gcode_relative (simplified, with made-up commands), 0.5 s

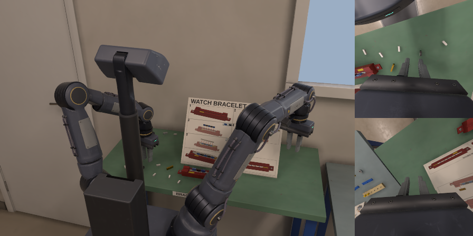R 382 -472 180, 0 0 -100, 41 91 0, 23. L 335 119 63, 0 -1 -100, 34 94 -1, 23. Base. Camera -766 -379 887, 84 27 -47, 29 -96 -3

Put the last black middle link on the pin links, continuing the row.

T1 G91 G1 X0.3 Y0.0 Z-0.1
T2 G91 G1 X-0.7 Y21.1 Z-24.0 A0.1 B0.0 C7.9 S23.4
